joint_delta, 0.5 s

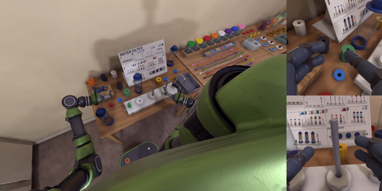R joints 66 -13 104 86 -106 3, 425 -420 152, 100 0 -10, 0 -100 1, 61, tips 0 -40 146, 12 38 146, -12 38 146. L joints -2 8 101 73 -100 35, 570 2 193, 54 -72 -45, -80 -60 1, 28, tips 0 23 146, 12 -22 147, -12 -22 147. Torso joints 661. Base. Camera 92 -31 830, 45 -23 -87, -45 -89 0

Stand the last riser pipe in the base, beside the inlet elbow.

R500500500500500500501t500500500i500501500m500500500 L646476337598516216499t500500500i500500500m500500500 B500500500
